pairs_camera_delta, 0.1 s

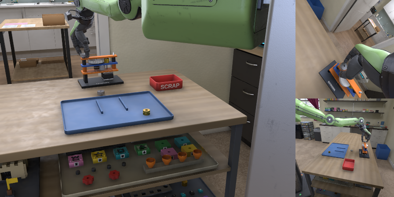R -249 -174 1188, 20 91 37, -64 -16 75, 20, tips 16 23 124, 15 72 125, 6 44 74, -10 40 66. Base. Camera 1245, -1 -93 -36

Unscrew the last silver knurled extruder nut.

position x=+2 y=+0 z=+1 rotation rx=-6.1 ry=+19.3 rz=+19.8 grip=+1 thumb thumb_x=+0 thumb_y=+0 thumb_z=+0 index index_x=+1 index_y=+0 index_z=+0 middle middle_x=+0 middle_y=+0 middle_z=+0 ring ring_x=+0 ring_y=+0 ring_z=+0
